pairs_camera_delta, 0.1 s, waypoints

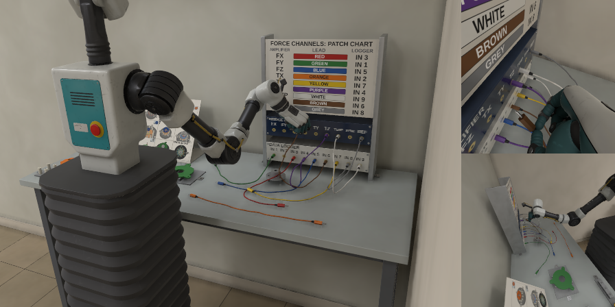R 269 -82 1634, 15 70 69, 89 20 -40, 0, tips 18 36 106, 19 52 108, 7 45 65, -10 42 58, -22 41 52. Base. Camera 736, -5 -93 -36

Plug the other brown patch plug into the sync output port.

position x=+0 y=+0 z=+0 rotation rx=-0.1 ry=-0.2 rz=-0.2 thumb thumb_x=+0 thumb_y=+3 thumb_z=-1 index index_x=+0 index_y=-2 index_z=-2 middle middle_x=+0 middle_y=+0 middle_z=+0 ring ring_x=+0 ring_y=+0 ring_z=+0 little little_x=+0 little_y=+0 little_z=+0 | base forward=+0 left=-66 turn_left=-0.1
